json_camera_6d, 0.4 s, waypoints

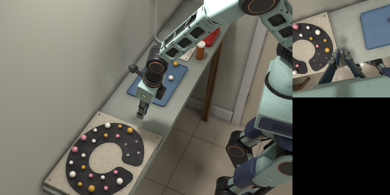R -14 52 1346, -18 59 79, 45 -66 60, 12. Base. Camera 1108, 0 -67 -74
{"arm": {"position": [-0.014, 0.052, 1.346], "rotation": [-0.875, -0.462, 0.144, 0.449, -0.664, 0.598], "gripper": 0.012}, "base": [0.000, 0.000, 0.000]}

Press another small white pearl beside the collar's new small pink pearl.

{"arm": {"position": [-0.060, 0.115, 1.298], "rotation": [-0.875, -0.463, 0.142, 0.447, -0.661, 0.603], "gripper": 0.000}, "base": [0.000, 0.000, 0.000]}
